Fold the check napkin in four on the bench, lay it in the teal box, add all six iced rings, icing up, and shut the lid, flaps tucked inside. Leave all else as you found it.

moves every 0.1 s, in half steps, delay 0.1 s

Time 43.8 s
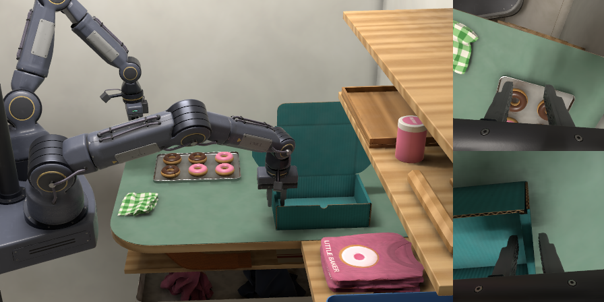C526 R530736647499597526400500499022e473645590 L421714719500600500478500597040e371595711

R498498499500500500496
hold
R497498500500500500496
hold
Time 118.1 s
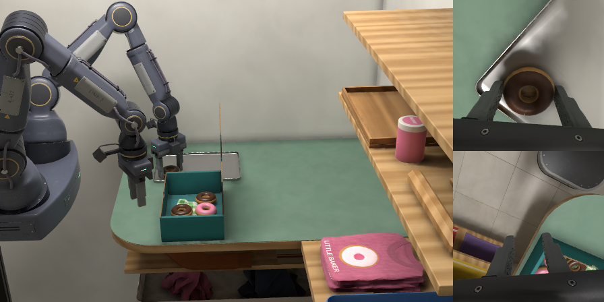C526 R437706604500600500449500586035e386590585 L447747718500600500577500564067e415618734

L498496499
L499474502501500498497
L501446498
L509424487500498500500
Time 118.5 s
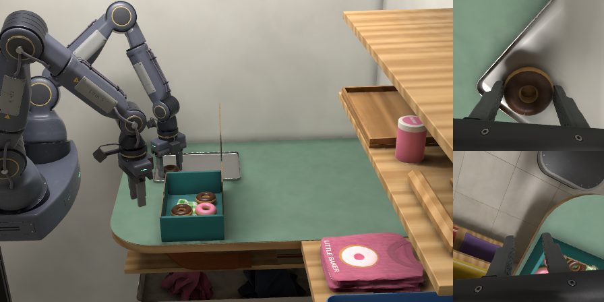C526 R437706604500600500449500586035e386591585 L447745718500600500577500564063e414617734

L516416472499494502497
L534428450500488500500
L548446431500484500500
L547464417500482500497
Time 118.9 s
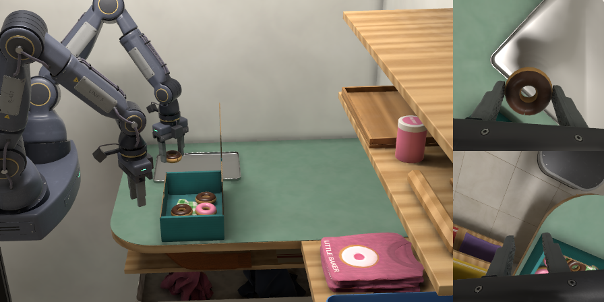C526 R437706604500600500449500586035e386590585 L452729712500600500574500568061e407609732

L541472409500482500500
L527482403
L513492401
L503502398500500500497
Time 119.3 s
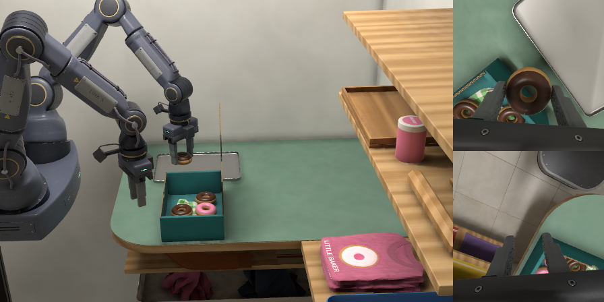C526 R437706604500600500449500586035e386590585 L460723694500600500566500575059e412609721

L498506401498500499496
L497506424498500499508
L496504449498500499508
L497500476
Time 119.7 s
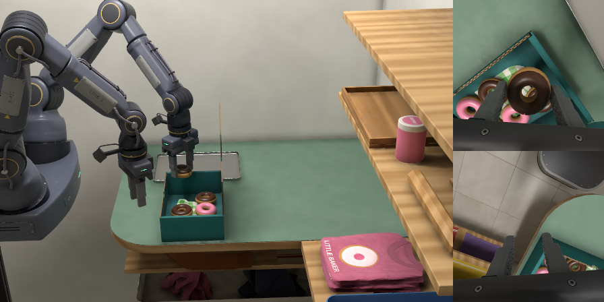C526 R437706604500600500449500586035e386590585 L461724674500600500566500575056e417611710

L498500493500500500508
hold
hold
hold
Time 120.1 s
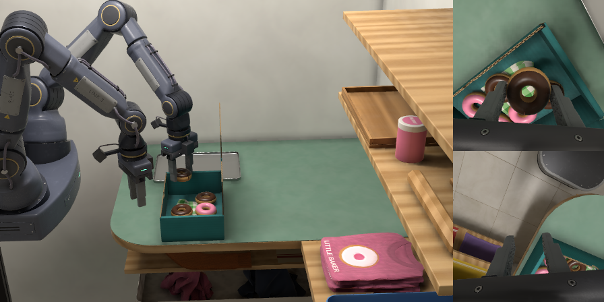C526 R437706604500600500449500586035e386590585 L460725671500600500566500575056e417611707

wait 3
L497498503
L497498503500500500508
hold
hold
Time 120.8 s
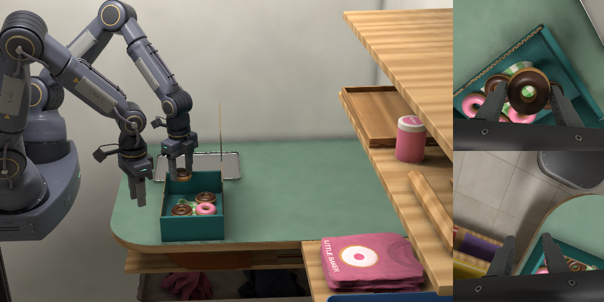C526 R437706604500600500449500586035e386590585 L460724671500600500566500575055e417611708

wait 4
L497524500
L497550500
L499564502
L499564502e532540493
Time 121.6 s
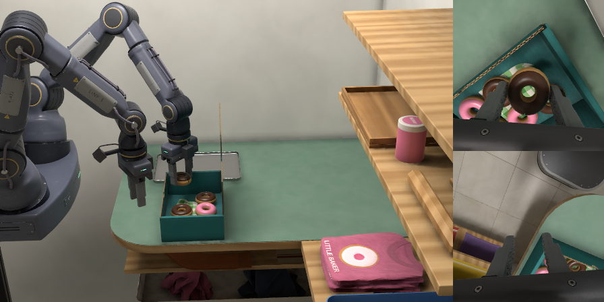C526 R437706604500600500449500586035e386590585 L460730671500600500566500575054e419614706

L499556502
L497546500
L497536500
L497528500500500500517
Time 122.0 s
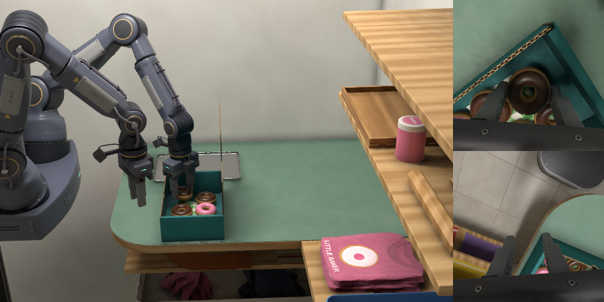C526 R437706604500600500449500586035e386590585 L460742671500600500566500575054e425621704

L499516502
hold
hold
hold
